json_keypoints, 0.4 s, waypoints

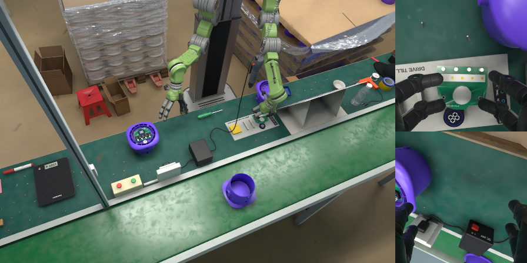R 423 -494 134, 40 -21 -89, -25 91 -32, 126, tips 18 -74 147, 18 74 147, -18 74 147, -18 -74 147. L 533 11 40, -21 3 -98, 12 99 0, 59, tips 18 45 146, 18 -30 132, -18 -28 130, -18 31 134. Base. Camera 1281 -817 1400, -47 27 -84, 38 92 8
{"right": {"points": [374.8, -469.0, 241.3, 441.5, -560.3, 158.0, 405.1, -427.0, 110.7], "thumb": [18.4, -73.8, 146.7], "index": [18.4, 73.7, 146.7], "middle": [-18.4, 73.7, 146.7], "ring": [-18.4, -73.7, 146.7]}, "left": {"points": [558.1, 8.0, 157.2, 537.7, 50.6, 40.1, 528.5, -27.7, 39.7], "thumb": [18.3, 44.7, 146.3], "index": [18.4, -30.1, 132.3], "middle": [-18.4, -27.8, 130.0], "ring": [-18.4, 31.1, 134.4]}, "base": [0.0, 0.0, 0.000]}

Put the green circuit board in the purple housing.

{"right": {"points": [374.5, -468.8, 241.5, 441.4, -560.1, 158.3, 404.9, -426.7, 111.0], "index": [18.4, 73.6, 146.7]}, "left": {"points": [557.0, 8.7, 153.2, 537.5, 50.0, 35.7, 528.5, -26.1, 35.5], "thumb": [18.3, 41.2, 142.2], "index": [18.4, -29.1, 130.8], "middle": [-18.4, -29.8, 130.4], "ring": [-18.4, 30.1, 130.4]}, "base": [0.1, 0.0, 0.000]}
